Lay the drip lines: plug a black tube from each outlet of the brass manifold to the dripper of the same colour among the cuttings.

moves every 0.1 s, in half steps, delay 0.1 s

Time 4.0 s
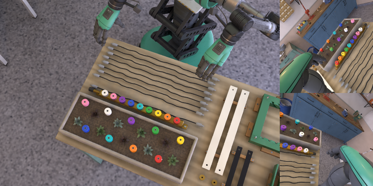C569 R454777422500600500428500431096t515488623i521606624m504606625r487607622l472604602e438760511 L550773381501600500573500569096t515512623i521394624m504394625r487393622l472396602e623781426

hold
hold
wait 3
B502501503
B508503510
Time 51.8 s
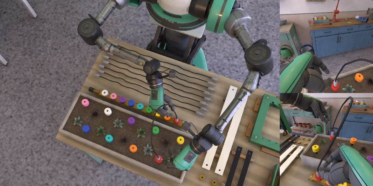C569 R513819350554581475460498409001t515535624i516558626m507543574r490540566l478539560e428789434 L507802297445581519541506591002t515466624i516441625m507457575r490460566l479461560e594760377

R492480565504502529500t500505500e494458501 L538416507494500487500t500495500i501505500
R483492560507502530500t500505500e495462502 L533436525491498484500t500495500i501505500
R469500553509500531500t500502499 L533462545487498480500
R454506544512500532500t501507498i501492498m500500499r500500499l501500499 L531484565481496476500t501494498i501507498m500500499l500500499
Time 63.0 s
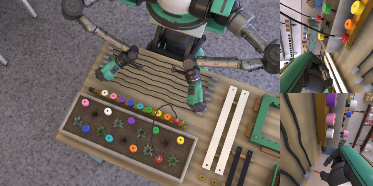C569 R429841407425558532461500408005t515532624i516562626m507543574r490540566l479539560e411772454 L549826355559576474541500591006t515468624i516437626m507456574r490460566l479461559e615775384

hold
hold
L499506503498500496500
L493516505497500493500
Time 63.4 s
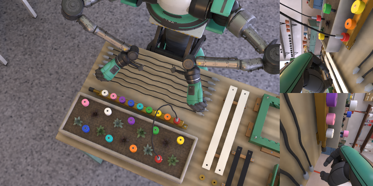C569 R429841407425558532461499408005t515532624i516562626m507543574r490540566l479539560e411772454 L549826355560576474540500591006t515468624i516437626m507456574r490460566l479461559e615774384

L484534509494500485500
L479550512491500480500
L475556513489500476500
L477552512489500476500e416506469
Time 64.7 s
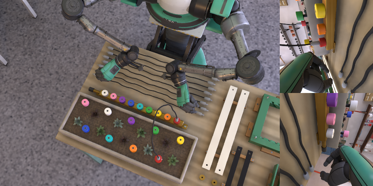C569 R429841407425558532461499408005t515532624i516562626m507543574r490540566l479539560e411772453 L543842358575557467540500592006t515468624i516437626m507456574r490460566l479461559e590776374

R500540500501500502500 L499540498500502500500
R500538500 L500536500
R501530502 L500528500
R501520502t500501500i500498500 L501522502t500498500i500502500
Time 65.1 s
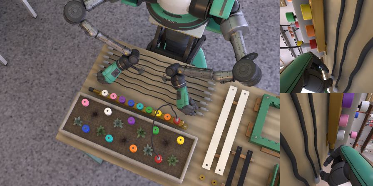C569 R429850407424557532461500408005t515532624i516562626m507543574r490540566l479539560e412776451 L543850358575556466541500591006t515468624i516437626m507456574r490460566l479461559e588780373

R502512504t500503500i500496500 L499512503t500496500i500504500
R502504504i500496500 Li500504500
Rt500503501i501494500 L500500500t500496500i501505500
Rt500503500i501492499 Lt500497500i501506500
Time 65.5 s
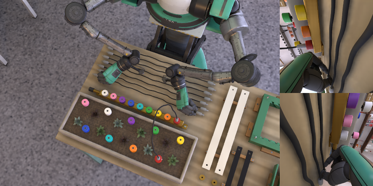C569 R429852407424557532461499408002t515535624i515561626m507543574r490540566l479539560e413778450 L543852358575557466541500591002t515465624i515440626m507456574r490460566l479461559e587782373

Rt500504500i501491499 Lt500497500i501506499
Rt500505500i501492499 Lt500497500i501507499
Ri501491498 Lt500496500i501508499
Rt500505500i502490498 Li501503499
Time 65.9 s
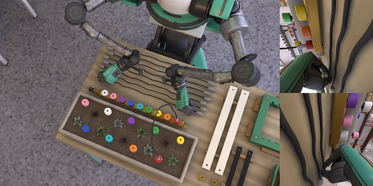C569 R429852407424557532461499408000t515538625i516556627m507543574r490540566l479539560e413778450 L543852358575557466541500591000t515462624i516444626m507456574r490460566l479461559e587782373

Rt500507500
Ri501495499 Lt500494498i501509497
Rt500507497i501490497l500500499 Lt500492497i502513496m500500498r500499498l500500498
R498502501501500497500t501512495i503482494m500500497r500500497l500500498 L500500500i502513497m500500497r500500497l501500497
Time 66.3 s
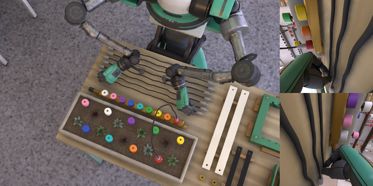C569 R429852408424557532461499408000t515541626i516557627m507543574r490540566l479539560e413778450 L543852358575557466541500591000t515461625i516444626m507457574r490460566l478461559e587782373

R500494500500500496500t501514495i503481493l500500497 L498492501503500503500m500500497r500500497
R503484501497500493500t501517495i503482493m500500497r500500497 L496482502507502506500m500500497r500499498l500499498
R507464497492502486500t501518494i503481493m500500497r500500497l501500497e485476526 L495462502510504513500r500499498e531472506
R510448493488504479500t499515495i500484494m500500497e479468538 L491446504513506520500m500500497r500499498l500499498e547462512
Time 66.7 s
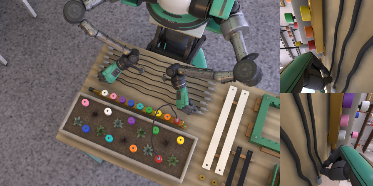C569 R430850407427561531461499408000t520540626i524553626m507543570r491540562l479539557e412777452 L543850358573560467542498591000t516463625i516447626m507456570r490459562l479460556e589781373

R511442491488504473500t496514496i492489496m500500497r500500497l501501498e479472546 L492436501519506522500m500500497r500499497l500499498
R510440487488504468500m500500497r499500497l500500498e478474554 L492432497524506524500l500499498
R507444482490506467500m500500497l500500498 L494430492525506526500m500499498r500499498
R506450478490506467500m500501498r500501498l500501498 L499432487527504525500l501500499
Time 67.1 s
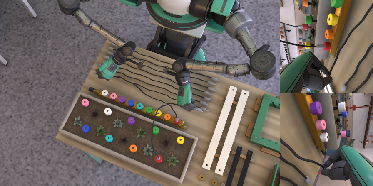C569 R432838405442577526458500409000t514540626i517553626m507544566r490540559l479539554e407771461 L540837359559576475547492588000t516463625i516447626m507456567r490458559l478459554e601773377

R507454475490506467500 L500434485527504525500
R505456476491506469500r500502500 L500436485527504525500m500500499
R505456476491506469500r499502500l500501500 L500436485527504525500e542486532
R506456478490506467500 L500436485527504525500r500500499
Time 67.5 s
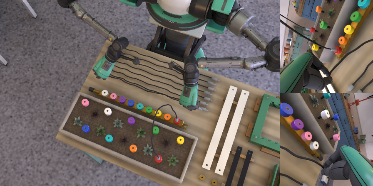C569 R435828399464590523455504411000t513540626i516553626m507544565r490542558l479540552e404769470 L539823356543590490552485584000t516463625i516447626m507455565r490458558l479459553e615770385

R505456476490506467500 L502436484527504525500
R504460474490506467500 L503442481528504523500
R505460467491506469500 L501444478528504523500
R507462462493508468500 L500450476528502525500
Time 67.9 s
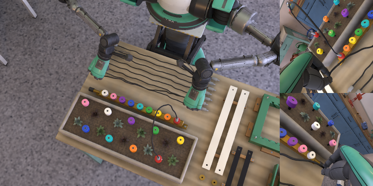C569 R437819393488598516452509413000t513540626i516553626m507544565r490543558l478541553e403768476 L539810353526596508558478578000t516463625i516447626m507456565r490458558l479459553e622769390

R510462458493510468500 L501452473528500525500
R511462456491510469500 L502454471528500525500
R511464456491510469500 L502456471528500523500
R508466455493510468500 L503456472526500524500
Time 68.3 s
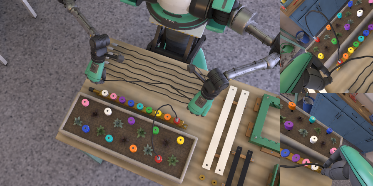C569 R440811384512599510449515415000t513540626i516553626m507544565r490543558l478541553e404767474 L538799348508596528563473573000t516463625i516447626m507456565r490458558l479459553e622769390

R510466454493510468500e504492485 L503454472527500525500
R513466455491510469500e501492493 L500458471527500525500e485492491
R520470452490508472500e507498477 L493466475523500523500
R531476447491508475500 L482474479520500520500
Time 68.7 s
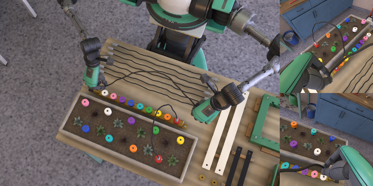C569 R444804374536593503448522418000t513540626i516553626m507544565r490543558l478541553e405766471 L538790342491588547568472567000t516463625i516447626m507456565r490458558l479459553e620768388

R547484442490506483500 L468490486514498518500
R559494437490506487500 L453504492509498516500
R570496432489504490500 L446510496506500513500
R577500431490504491500e533496437 L440514498503500512500
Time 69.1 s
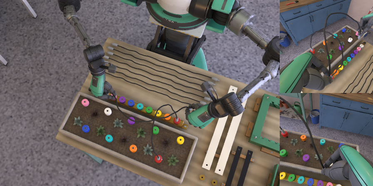C569 R455800360547588495447524419000t513540626i516554626m507544565r490543558l478541553e408766461 L529788340480581555572474565000t516463625i516447626m507456565r490458558l479459553e615768385

R576500429488504492500m500500501e538496437 L439516501503500512500
R576500429488504492500r500499501l500499501e542498438 L439516501503500512500
R575502432488504492500m500500502e546498440 L441520500501498513500
R569506439487504495500r500499502l501499502e543506448 L445524500498498514500
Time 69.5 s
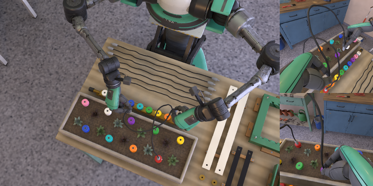C569 R472801344553584487447521418000t513540626i516554626m507544566r490542558l478541553e417766447 L516792340473578557574479564000t516463625i516447626m507456565r490458558l479459553e609769381

R556516453482504499500m500499502e530510465 L459536501492500512500
R539530470479504503500e515516480 L471548504488500512500m500500501
R520538487478502505500r500500501e500516496 L485552505483500512500
R507542497481500506500e493516503 L495550504483500510500
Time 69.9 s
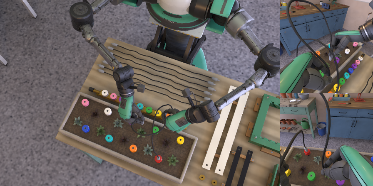C569 R483805334552582476445511417000t513540626i516554626m507543568r490541560l479540555e424768438 L507801340466579552575490565000t516463625i516447626m507456565r490458558l479459553e608773380

R503532501486500504500 L501536502487498506500
R502520504493500503500m500501499r500500499l500501499 L501520502493498503500m500500499
R501508502496500502500m500501498r500501498 L500508500
Rl500501498
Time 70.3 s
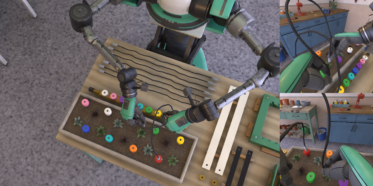C569 R483811334550581469445502417000t513540626i516554626m507544567r490541560l479541554e422771439 L507808340463581545575498566000t516463625i516447626m507456565r490458558l479459553e612777382

Rm500500498r500501498
hold
hold
R501500502
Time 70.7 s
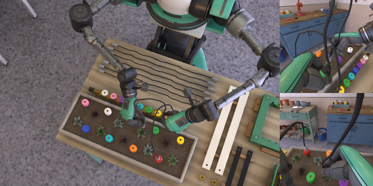C569 R483811334550581468445502417000t513540626i516554626m507544565r490542558l478541553e422771439 L507808340463581545575498566000t516463625i516447626m507456565r490458558l479459553e612777382

R497492499 L504516509
R494480492499500498500 L513546525501502502500
R489464481499500494500 L520566530
R481450467500500491500 L519568529502500504500
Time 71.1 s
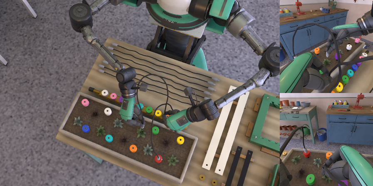C569 R482809333551580468445502417000t513540626i516554626m507544565r490542558l478541553e422770439 L509814343462581546576498565000t516463625i516447626m507456565r490458558l479459553e614778383

R471456449499500492500 L514560522e523512516
R462482434499500494500 L509550516501500502500
R461512432 L506536508501500502500
R464536439499502498500 L503524503
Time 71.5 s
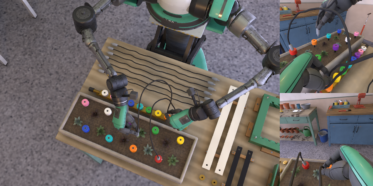C569 R476802321555577469445506417000t513540626i516554626m507544565r490542558l478541553e426770435 L511826347461580546576499565000t516463625i516447626m507456565r490458558l479459553e619782386

R476540456m500500501r500499501l500500501 L502514499
R488532477m500500502e516514486 L502508499
R495520493r500499502l501499501e505504496 L503510501
L503514501
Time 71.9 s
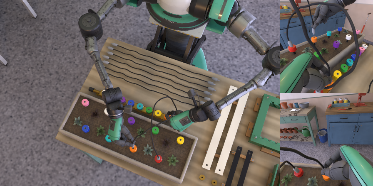C569 R471810313556577468445506417000t513540626i516554626m507544566r490541559l478541553e432775430 L512829347461579546576499565000t516463625i516447626m507456565r490458558l479459553e619783387

R498502501500500500500r500501500 L503520501
Rm500500499r500501499l500500499 L501530502
Rr500501498l500501499 L501532502m500500501r500500501
Rm500500498 Lm500500502l500500501
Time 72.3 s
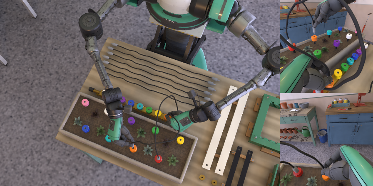C569 R471810313556576468445505417000t513540626i516554626m507544566r490542559l479540553e432776430 L512832347460579546575501566000t516463625i517447626m507456565r490458558l479459553e619784387

Lr500501502
Lm500500502l500501501
Ll500501501
Lr500500501
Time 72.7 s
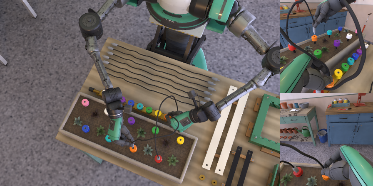C569 R471810313556576468445505417000t513540626i516554626m507544565r490542558l478541553e432776430 L512832347459579546575501566000t517463625i517447626m507456567r490459560l479460554e619785387

Lm500501501
R500500496
R499500494
hold
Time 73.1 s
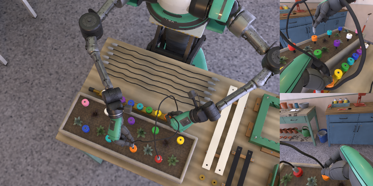C569 R471810313556576468445505417000t513540626i516554626m507544565r490542558l478541553e432776430 L512832347459579546575501566000t517463625i517447626m507456568r490459560l478460554e619785387

hold
hold
L502530504
L504536505
L504540505
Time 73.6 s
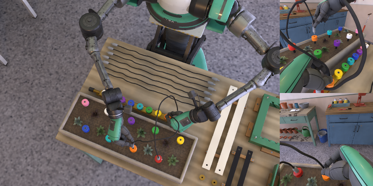C569 R471810313556576468445505417000t513540626i516554626m507544565r490542558l478541553e432776430 L512832347459579545575501566000t518463625i517447626m507457569r490459560l478460554e619785387

L502542505
L502536504
L502534505
L502516505
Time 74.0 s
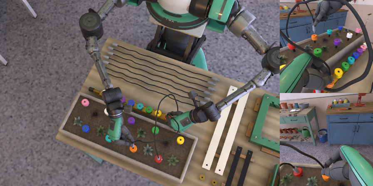C569 R471810313556576468445505417000t513540626i516554626m507544565r490542558l478541553e432776430 L512834347459579545575501566000t520463625i517447626m507457569r490459560l478460555e619785387

L502498505
L502496504
Ll501500501
hold
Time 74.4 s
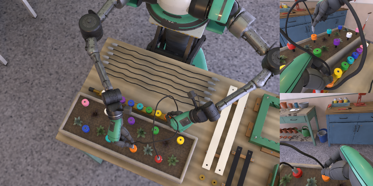C569 R471810312556577468445506417000t513540626i516554626m507544565r490542558l478541553e432776430 L512833347460579546576499566000t518462625i516447626m507457569r490459561l478460555e619785387

hold
hold
hold
hold
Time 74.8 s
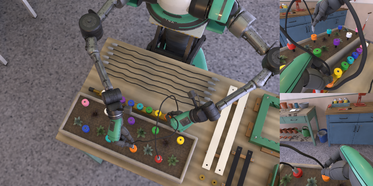C569 R471810312556577468445506417000t513540626i516554626m507544565r490542558l478541553e432776430 L512833347460579546576500566000t518462625i516446626m507457569r490459561l479460555e619785387

hold
Lt498491497i502509497r500500501
Lt497496498i501504498m500500502r500500502l500500502
Lt497502499i500496499m500500505
Lt497506500i499493499m500500505r500500502
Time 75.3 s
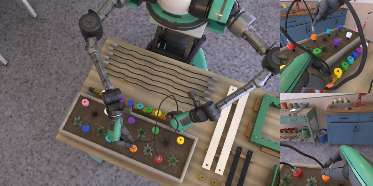C569 R471810312556577468445506417000t513540626i516554626m507544565r490542558l478541553e432776430 L512833348461579546576500566000t518462625i517445626m507457569r490459562l479460556e619785387

Li499494499r500500502l500500502
L500498500t499506500i499495500
Lt499504500i499498500r499500502
Lr500501501l500501501
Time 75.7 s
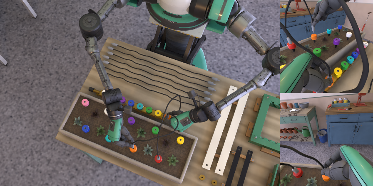C569 R471810312556577468445506417000t513540626i516554626m507544565r490542558l478541553e432776430 L512833348461579546576499565005t515467624i516439625m507457574r490459564l479460558e619785387

L502494499r500501501
L508486492r500501501
L517470484
L525450473e506482504
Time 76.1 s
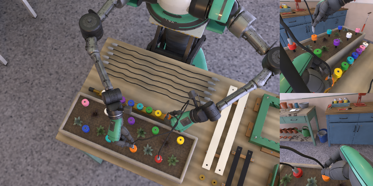C569 R471810312556577468445506417000t513540626i516554626m507544565r490542558l478541553e432776430 L513831347461579546576499565007t514469624i515438625m507457574r490460566l478461559e619785387

L534432463t500496500i500503500e506478504
L538422457t501495500i501504500e503480501
L540422456i501504500e500482500
L539418454498496501500t500496500i500504500
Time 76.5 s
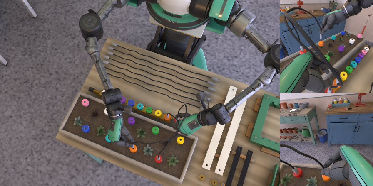C569 R471810312556577468445506417000t513540626i516554626m507544565r490542558l478541553e432776430 L520818339460579546575500566003t515466624i516441625m507457574r490460566l478461559e621781388

L535418456496494502500t500496500i500504500
L527422457495490502500t500496500i500504500
L511426456493484503500t500496500i500505500
L484430454493482503500t500496500i501504500
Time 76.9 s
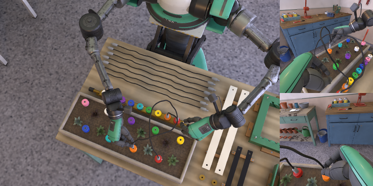C569 R471810312556577468445506417000t513540626i516554626m507544565r490542558l478541553e432776430 L527801329457580542572502569000t515462624i516445625m507457574r490460566l478461559e620777387

L460436454493482503500t500499499i500502499
L446444452493482503500t501492497i502508497m500500499r500500499l501500499e456472474
L438454449491482504500t501489496i502511496m500500497r500500497l501500497e448470472
L430470446491480504500t501495499i501505499
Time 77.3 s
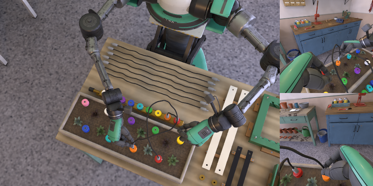C569 R471810312556577468445505417000t513540626i516554626m507544565r490542558l478541553e432776430 L520787319450581532562508578000t515460624i517448625m507457574r490460566l479461559e613772383

L427484443491480504500t500496499m500500497r500500497l501500497
L426496441491480504500m500500497r500499497l500499498
L425500439491482504500
L426502441491482504500
